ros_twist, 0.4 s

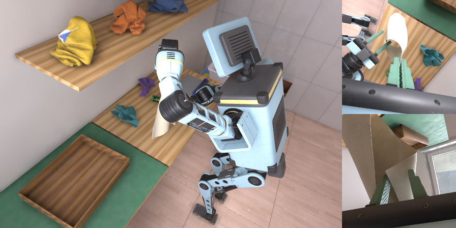R 378 204 255, 46 79 -41, -87 50 0, 37. L 435 217 437, -1 0 -100, 97 22 -1, 2. Base. Camera -8 1037 1149, 31 -65 -69, -85 -52 10

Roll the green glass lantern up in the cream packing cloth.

right_twist: {linear: {x: 0.000, y: 0.000, z: 0.000}, angular: {x: 0.00, y: 0.00, z: 0.00}}
right_gripper: {position: 0.000}
left_twist: {linear: {x: 0.000, y: 0.000, z: 0.000}, angular: {x: 0.00, y: 0.00, z: 0.00}}
left_gripper: {position: 0.000}
cmd_vel: {linear: {x: 0.000, y: 0.000}, angular: {z: 0.000}}
